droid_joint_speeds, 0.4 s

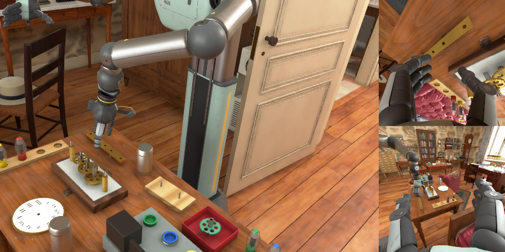R joints 5 59 12 91 -65 46 122, 536 -347 357, 41 91 -7, 91 -40 8, 126, tips 0 -75 145, 23 74 147, 0 74 147, -23 74 147. L joints 84 29 -108 96 -59 -6 20, 520 78 83, 5 -19 -98, 71 70 -10, 55, tips 0 43 145, 23 -30 147, 0 -29 147, -23 -29 147. Torso joints 816. Base. Camera 1090 978 791, -64 -57 -52, -71 70 10

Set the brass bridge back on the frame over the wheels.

[0.00, 0.00, 0.00, 0.01, 0.00, -0.01, 0.01, 0.00, 0.000, 0.000, 0.000, 0.000, 0.000, 0.000, 0.000, 0.000, 0.000, 0.000, 0.000, 0.000, 0.11, -0.39, -0.27, -0.10, -0.11, 0.05, -1.07, 0.70, 0.000, -0.020, -0.001, 0.000, 0.004, 0.000, 0.000, 0.005, -0.001, 0.000, 0.005, 0.000, 0.000, 0.000, 0.000, 0.000]
